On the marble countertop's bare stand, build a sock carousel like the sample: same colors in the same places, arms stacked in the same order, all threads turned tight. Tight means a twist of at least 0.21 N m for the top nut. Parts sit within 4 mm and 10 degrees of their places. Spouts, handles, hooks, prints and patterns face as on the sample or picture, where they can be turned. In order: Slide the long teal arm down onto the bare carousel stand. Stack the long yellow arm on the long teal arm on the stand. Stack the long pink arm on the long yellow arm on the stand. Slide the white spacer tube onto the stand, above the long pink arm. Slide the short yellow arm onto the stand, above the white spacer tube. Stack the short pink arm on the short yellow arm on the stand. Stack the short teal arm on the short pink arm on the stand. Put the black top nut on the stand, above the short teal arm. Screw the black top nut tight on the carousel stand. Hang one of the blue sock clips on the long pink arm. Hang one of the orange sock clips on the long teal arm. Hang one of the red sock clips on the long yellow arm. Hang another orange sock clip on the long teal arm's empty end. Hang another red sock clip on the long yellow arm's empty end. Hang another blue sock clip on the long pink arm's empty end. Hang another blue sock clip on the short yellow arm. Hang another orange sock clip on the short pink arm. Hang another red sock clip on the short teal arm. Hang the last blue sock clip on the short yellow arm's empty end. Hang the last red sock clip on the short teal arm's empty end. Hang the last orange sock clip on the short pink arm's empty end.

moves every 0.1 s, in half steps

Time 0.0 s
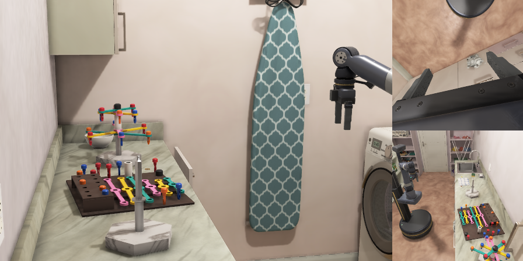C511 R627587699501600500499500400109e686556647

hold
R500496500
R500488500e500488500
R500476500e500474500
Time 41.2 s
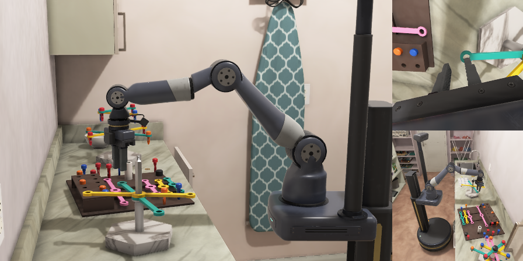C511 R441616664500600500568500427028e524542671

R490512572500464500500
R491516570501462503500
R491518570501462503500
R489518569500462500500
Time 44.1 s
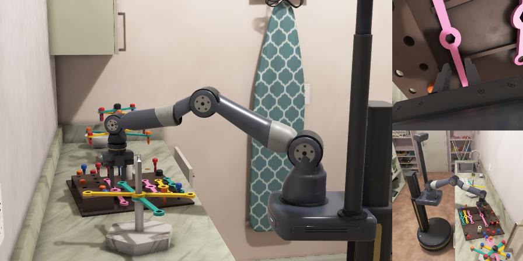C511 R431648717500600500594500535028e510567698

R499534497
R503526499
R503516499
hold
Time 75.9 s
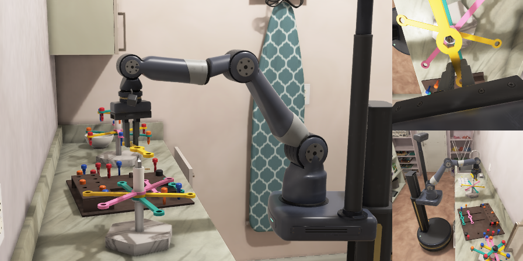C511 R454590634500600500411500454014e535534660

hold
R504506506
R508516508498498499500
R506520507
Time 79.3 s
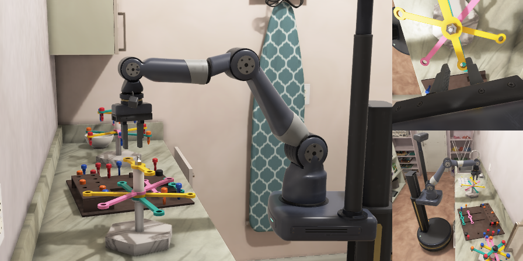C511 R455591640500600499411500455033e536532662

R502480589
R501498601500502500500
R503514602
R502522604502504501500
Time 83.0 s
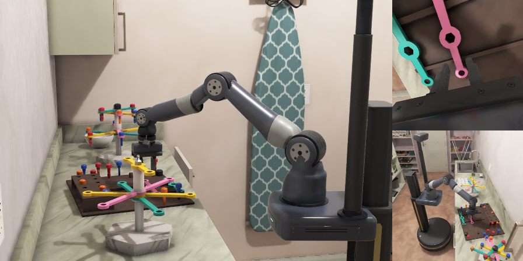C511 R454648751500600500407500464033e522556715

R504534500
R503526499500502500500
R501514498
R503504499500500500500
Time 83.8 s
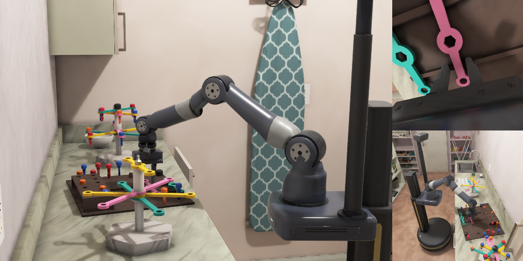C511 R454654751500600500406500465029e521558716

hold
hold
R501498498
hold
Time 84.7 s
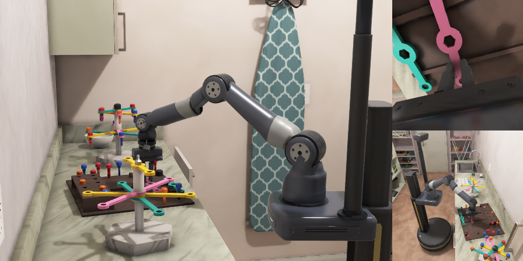C511 R454650751500600500407500463014e522556715

R502428477500474500500
R500422461500466500500
R500424445500462500500
R503430434500462500500
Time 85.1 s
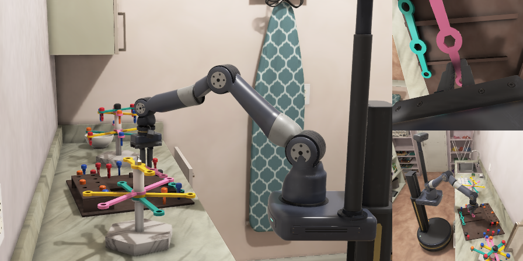C511 R454634743500600500419500442014e526547709

R503436429500462500500
R503442425498464499500
R502446422498464499500
R501450419500462500500
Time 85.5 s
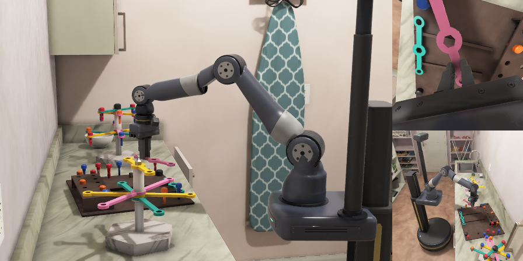C511 R454621727500600500438500421014e530538700

R501452418500462500500
R502454416500462500500
R503456414500462500500
R503460414497464501500
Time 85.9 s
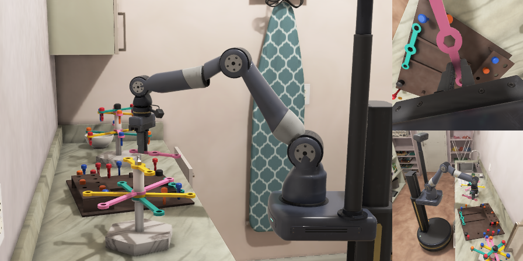C511 R455612708500600501464501407014e534532690

R503460414497464501500
R502464416500462500500
R501464413500462500500
R501466413500464500500
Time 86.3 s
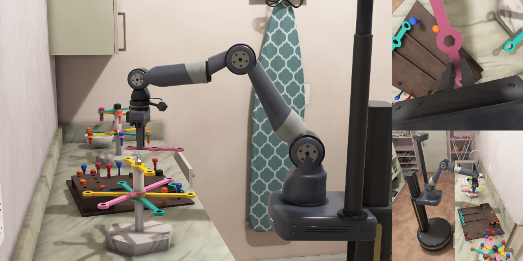C511 R455604689500600500492500400014e537529682

R502466411500462500500
R502468411498462499500
R500470410498462499500
R502472411500462500500
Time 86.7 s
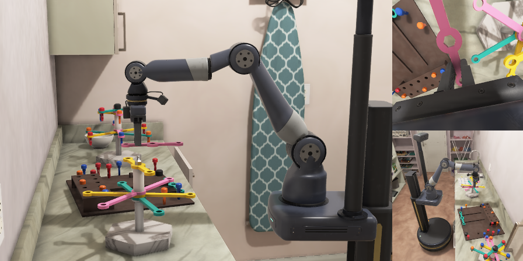C511 R455597669500600500521500402014e538529674

R502474411500464500500
R503474409500462500500
R502476411498462499500
R502476411497464501500
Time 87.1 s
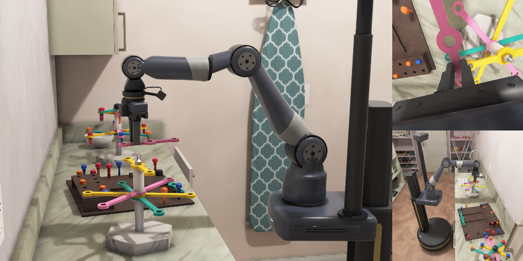C511 R455591649500600500548500412014e537530666

R503480409499464502500
R504482408500462500500
R502484411500464500500
R501492413500464500500
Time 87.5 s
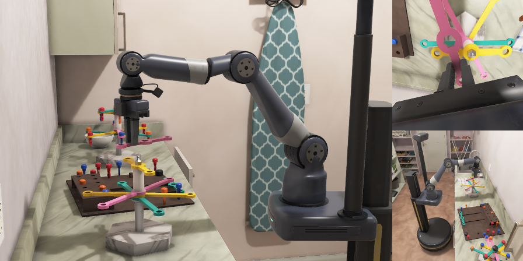C511 R455587628500600500571500429014e534535657

R503498418498466499500
R502506440498474499500
R503512464499482502500
R502510486499490502500
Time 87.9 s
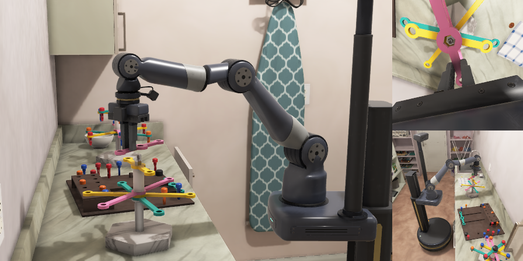C511 R455589614500600500584500445014e531540650

hold
hold
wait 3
R503498503
R504498506
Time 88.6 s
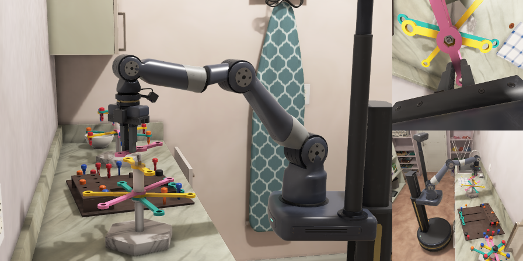C511 R455589614500600500584500446014e531540650

hold
hold
hold
R497506501
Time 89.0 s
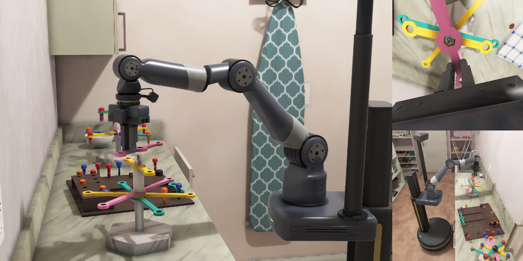C511 R455590614500600500584500446014e531540650

R493516501501500498500
R493522501
R499520502
R503510503
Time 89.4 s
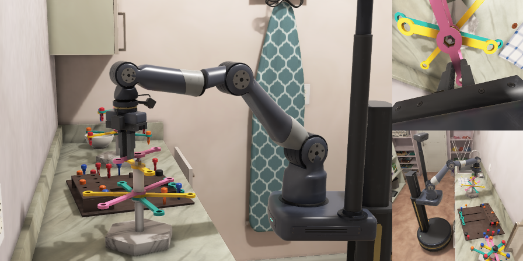C511 R454594614501600500584499446014e530542649

hold
hold
R504508502
R504516502
R504518502
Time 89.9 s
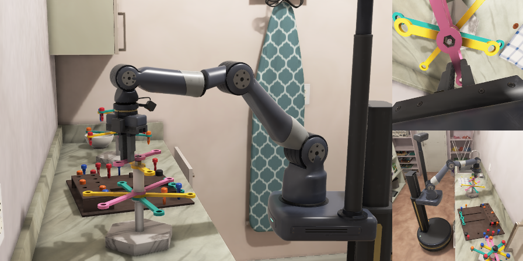C511 R454597614501600500584499446014e530542649

R502516501
R504516502
R503514503
R503506503
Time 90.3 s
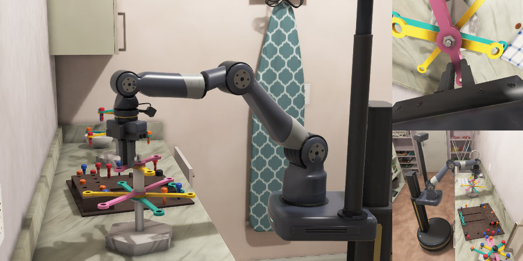C511 R454600614501600500584500446014e530541649

hold
hold
R501502503500500500519
hold
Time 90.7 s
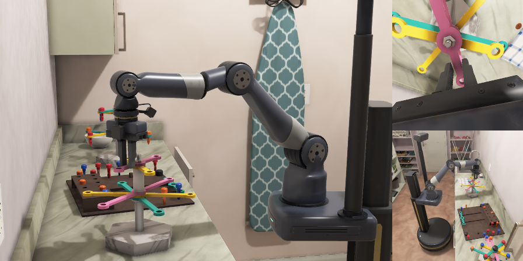C511 R454601614501600501584500446024e530542649

hold
hold
hold
R504498502
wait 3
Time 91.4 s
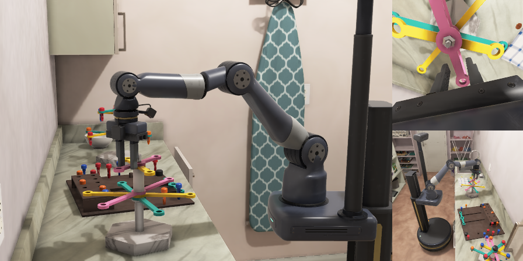C511 R454601614501600501584500446033e530542649

R502474505500506500500
R502450510500512500500
R505444524500518500500
R508448541500524500500
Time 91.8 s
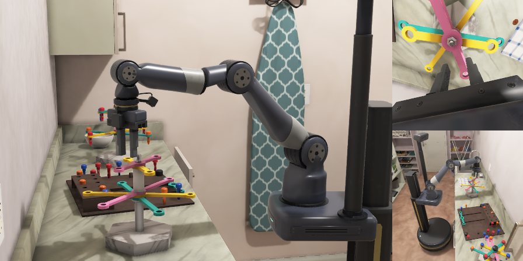C511 R454592617501600501578500438033e530541650

R513458560500528500500
R514472576500530500500
R515484590500532500500
R517496599500536500500
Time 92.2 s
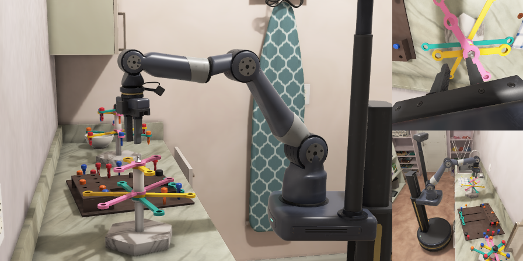C511 R457587634501600500561500421033e535533659

R518504602500538500500
R518510602500538500500
R518516602500538500500
R518520602502538501500
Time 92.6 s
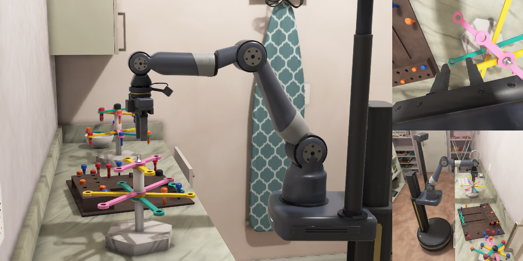C511 R460590656501600500535499406033e542526669

R516522597502536501500
R516524597500538500500
R517528599500538500500
R517530599500538500500
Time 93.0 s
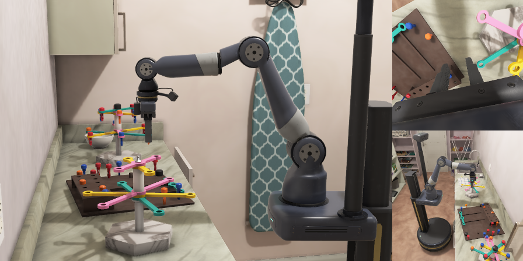C511 R463596678500600500507499400033e546524677

R516532597500538500500
R516534597502538501500
R516536597502538501500
R516536592500536500500
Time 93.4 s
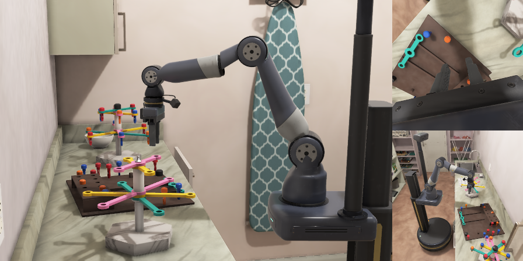C511 R466604699500600499478500402033e547523685

R518540593500538500500
R516542592502538501500
R516544592502538501500
R517544591500538500500
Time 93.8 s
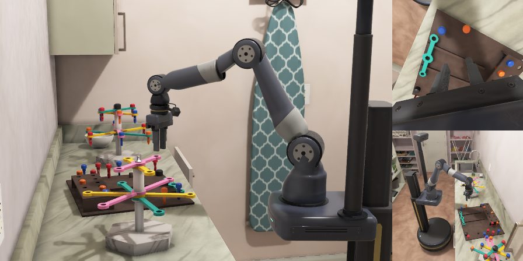C511 R470614719500600500451500413033e545526693

R517546591500538500500
R513546589500538500500
R516552588501538498500
R515554585503536499500
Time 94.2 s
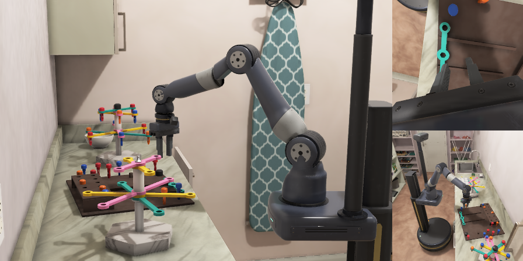C511 R473625739501600499428500431033e541531703

R514556583502538501500
R514560578502538501500
R513564569500536500500
R512564558500534500500
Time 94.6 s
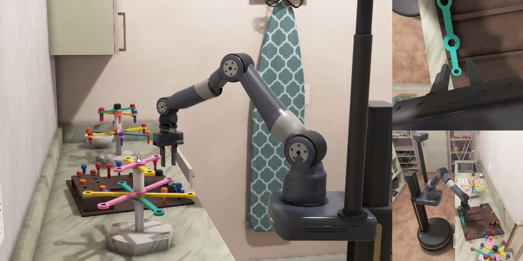C511 R475639756500600499411500454033e537539714

R509558539502526501500
R505542519502518501500
R504522506
R502506501
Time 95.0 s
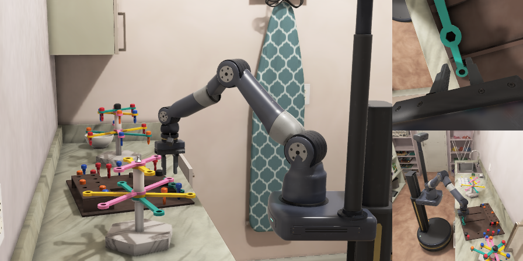C511 R476647760500600500407500464033e534544718

hold
hold
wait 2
R502498496
hold
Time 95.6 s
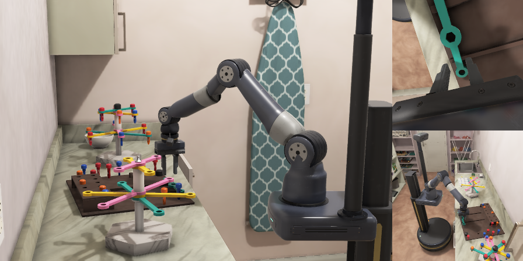C511 R475647759500600500407500464033e534544718

hold
R501498498
hold
R501500498
R503514499500502500500
R503530499
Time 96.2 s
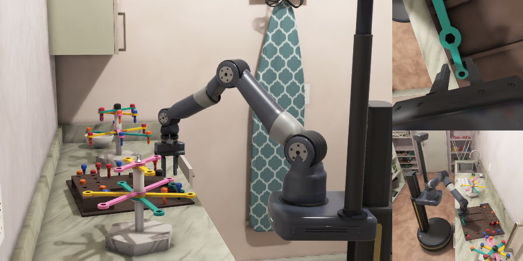C511 R475649759500600500406500465033e534545718

R503536499
R503530499
R503516499
hold
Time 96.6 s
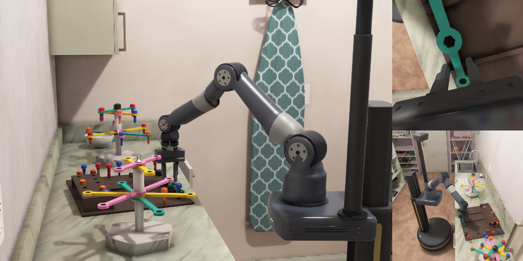C511 R475654759500600500406500465033e532547720

hold
R500498500500500500466
hold
R503498499
R503498499
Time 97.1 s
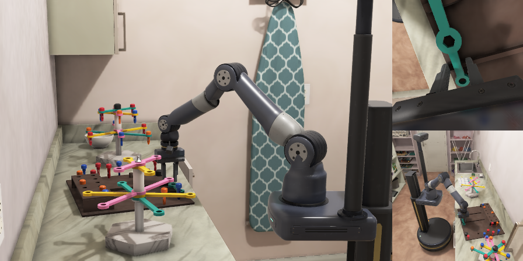C511 R475654759500600500406500465033e532548720

hold
hold
hold
hold
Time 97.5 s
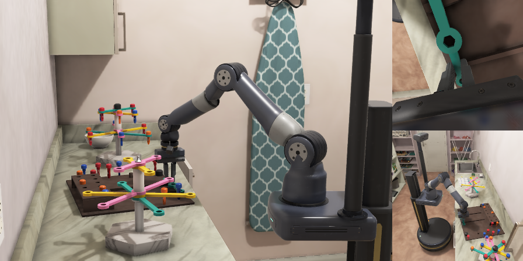C511 R475654759500600500406500465014e532548720

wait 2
R500482500
R495462502500498500500
R479442502499492502500
R466428498500484500500
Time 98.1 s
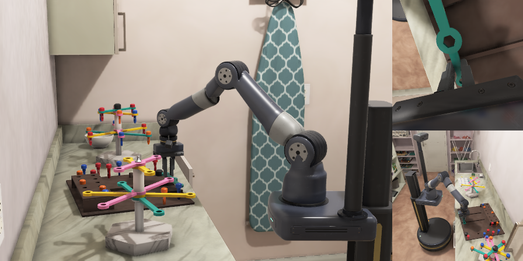C511 R473647760500600500407500462014e533546718

R461418480500480500500
R459416458500480500500
R465422441500480500500
R471430428500478500500
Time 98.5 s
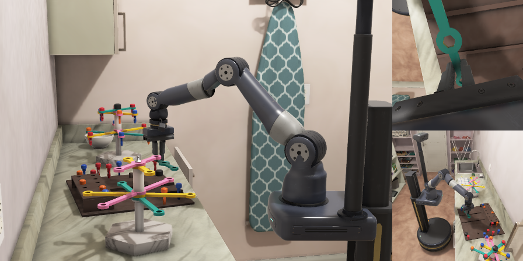C511 R464630752500600500414500449014e533542712

R474436421500478500500
R476442415500478500500
R480446410499478502500
R484450408499480502500
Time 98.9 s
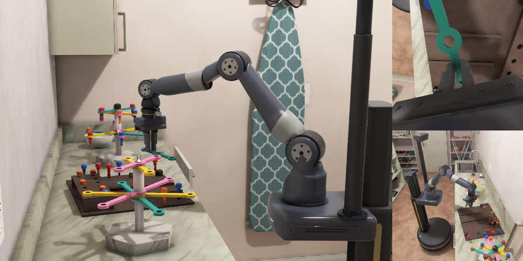C511 R459617733500600500424500435014e534536702

R485452406498480499500
R485456406498478499500
R486458402500478500500
R488460403500480500500
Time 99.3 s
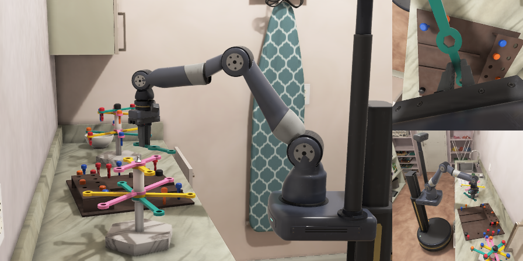C511 R455607712500600500436500423014e536532692

R491462402500480500500
R491464402498478499500
R492466400498478499500
R491468402500480500500
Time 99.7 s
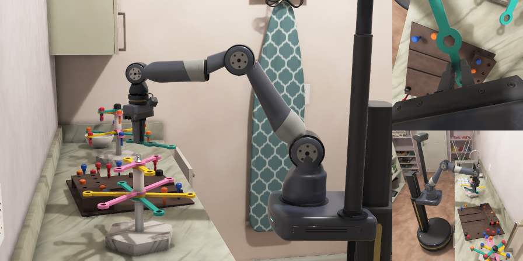C511 R453599690500600500449500414014e536530683

R492470400499478502500
R494470399497478501500
R496472400498480499500
R494474399500480500500
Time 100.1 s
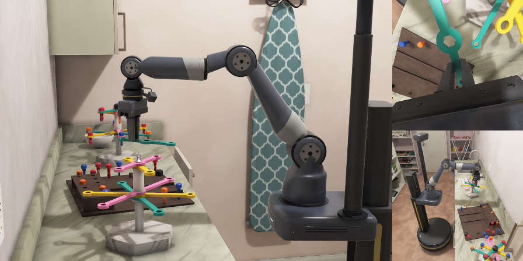C511 R451593668500600500463500407014e535531674

R494478399500478500500
R495480397500478500500
R496482395500478500500
R497484398498478499500
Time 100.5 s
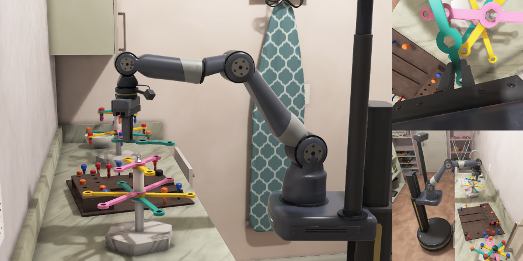C511 R450589645500600501479501402014e532535664

R497490403498480499500
R498496411499482502500
R499506434499486502500
R501514459498490499500
